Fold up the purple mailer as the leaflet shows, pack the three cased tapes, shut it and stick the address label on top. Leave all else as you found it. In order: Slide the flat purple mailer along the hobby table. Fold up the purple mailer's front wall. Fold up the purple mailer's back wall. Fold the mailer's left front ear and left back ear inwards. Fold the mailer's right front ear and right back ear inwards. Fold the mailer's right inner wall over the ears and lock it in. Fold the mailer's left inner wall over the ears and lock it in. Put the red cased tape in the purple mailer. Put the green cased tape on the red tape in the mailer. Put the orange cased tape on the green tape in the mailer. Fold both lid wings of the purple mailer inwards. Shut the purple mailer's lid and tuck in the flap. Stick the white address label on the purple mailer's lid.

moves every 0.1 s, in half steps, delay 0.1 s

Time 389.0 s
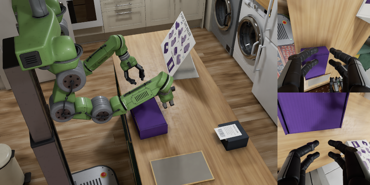C541 R523772541508588547470457585023t518480646i518520647m482520646r482480646e447737484 L486771586539591486589466532029t519523647i518478646m482477646r482523647e396749571

R511506484503512498500 L498500494
R524514479505524496500
R536520471508536497500
R544524462508544497500
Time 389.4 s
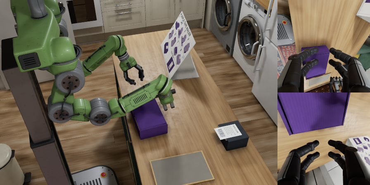C541 R525773538513586548477455586023t518480646i518520647m482520646r482480646e446738483 L485771585540591487589466532029t519523647i518478646m482477646r482523647e396749571

R546526455509548496500
R546526455511550494500 L500500493
R548526454510550493500
R548528454508550494500
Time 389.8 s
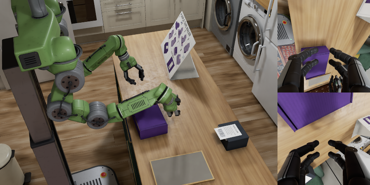C541 R537779529534582546510449585023t518480646i518520647m482520646r482480646e442743480 L485771585540591487589466532029t519523647i518478646m482477646r482523647e396749571

R549528458509550496500
R549526458508550494500t500499500i500501500m500501500r500499500
R549526458510550493500
R548524457511550492500
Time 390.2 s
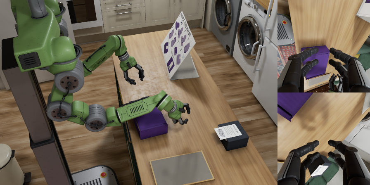C541 R547783521550579536534444575023t518480646i518520647m482520646r482480646e442745480 L485771585540591487589466532029t519523647i518478646m482477646r482523647e396749571

R550518453516548491500
R552512449519546488500
R552504443524540485500
R551496442529536478500
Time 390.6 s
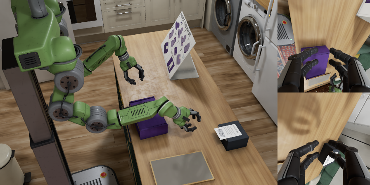C541 R559787509567570524554432549025t518479646i518521647m482521646r482479646e443748479 L485771585540591487589466532029t519523647i518478646m482477646r482523647e396749571

R551486442531532474500
R549484443532526473500
R547496450529522476500
R544514459523516480500i500499500
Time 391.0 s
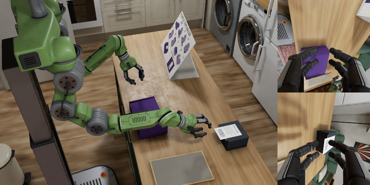C541 R570783499581554522550416523025t518479646i518521647m482521646r482479646e443750478 L485771585540591487589466532029t519523647i518478646m482477646r482523647e396749571

R538528477513510488500m500499500r500501500
R527536492
R513528498
hold
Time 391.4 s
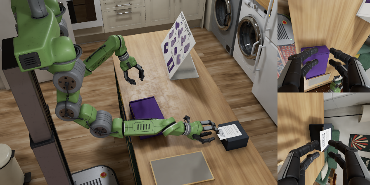C541 R578787494588544520543410509024t518479646i518520647m482520646r482480646e448752477 L485771585540591487589466532029t519523647i518478646m482477646r482523647e396749571

hold
hold
R500506500
R502508506
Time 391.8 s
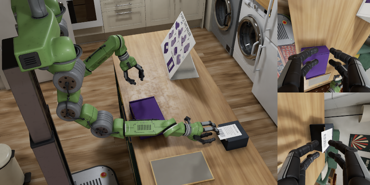C541 R578788495588544520543410509024t518479646i518520647m482520646r482480646e448752477 L485771585540591487589466532029t519523647i518478646m482477646r482523647e396749571

R509510506
R514512502i500499500
R517514500t500504499i500494498m500495499r500506499
R519514498t500501500i500499500m500499500r500501500
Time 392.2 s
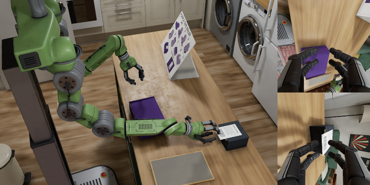C541 R580790497588544520543410509024t518480646i518519647m482520646r482480646e451752478 L485771585540591487589466532029t519523647i518478646m482477646r482523647e396749571

R519516498t500504499i500494498m500494498r500506498
R517512500t500501501i500500501m500499501r500501501
R510510497t500502499i500496499m500497499r500504499
R506506495t500511496i500485494m500485494r500515494
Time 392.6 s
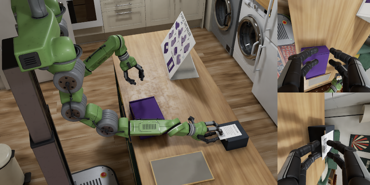C541 R584792498588544520543410509016t518483646i518515646m482516645r482485645e454752478 L485771585540591487589466532029t519523647i518478646m482477646r482523647e396749571

Rt500503499i500497499m500497499r500503499
Rt500508497i500490496m500490496r500510496
Rt500496503i500508504m500508504r500492504
Rt500497502i500502502m500503502r500498502
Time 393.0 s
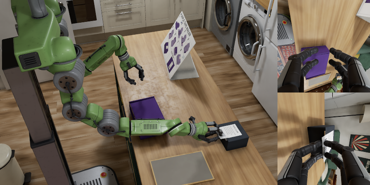C541 R585792498588544520543410509001t518490643i518507643m482508643r482492643e455752478 L485771585540591487589466532029t519523647i518478646m482477646r482523647e396749571

Rt500503499i500493497m500493498r500507497
Rt500513493i500480489m500480490r500520490
Rt500514493i500480489m500480489r500520489
Rt500518490i500473483m500473483r500528482
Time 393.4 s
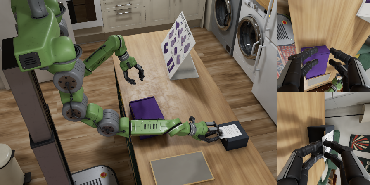C541 R585792498588544520543410509000t518492643i518506643m482506643r482493643e455752478 L485771585540591487589466532029t519523647i518478646m482477646r482523647e396749571

Rt500521487i500467477m500468478r500533477
hold
hold
Rt500519488
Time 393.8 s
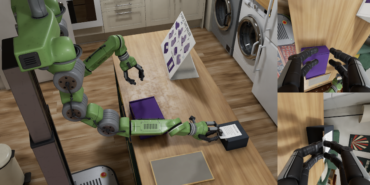C541 R585791498588543520542410509000t518494642i518505642m482505642r482495643e455752478 L485771585540591487589466532029t519523647i518478646m482477646r482523647e396749571

hold
hold
R498502494
R500490493
R500482493
